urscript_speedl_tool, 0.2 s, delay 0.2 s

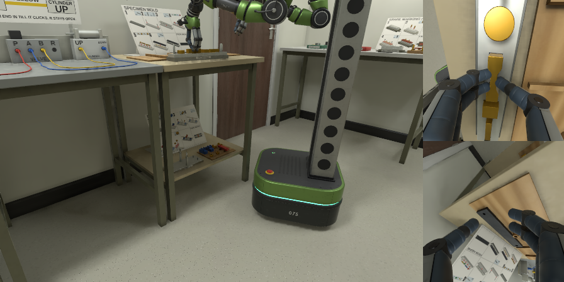R 156 -18 1721, -46 87 18, 16 29 -94, 45, tips 0 -31 146, 12 30 147, -12 31 147. L -88 67 1349, 5 100 -3, -62 6 78, 5, tips 0 11 145, 12 -11 146, -12 -11 146. Base. Camera 974, 0 39 92, 100 -1 0

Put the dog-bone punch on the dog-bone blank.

speedl(in_tool([0.000, 0.000, 0.000, 0.00, 0.00, 0.00]), a=5) # right
rq_move(164) # right
set_thumb([0.000, 0.000, 0.000]) # right
set_index([0.000, 0.000, 0.000]) # right
set_middle([0.000, 0.000, 0.000]) # right
speedl(in_tool([0.000, 0.000, 0.000, 0.00, 0.00, 0.00]), a=5) # left
rq_move(255) # left
set_thumb([0.000, 0.000, 0.000]) # left
set_index([0.000, 0.000, 0.000]) # left
set_middle([0.000, 0.000, 0.000]) # left
set_base([0.000, 0.000, 0.00])
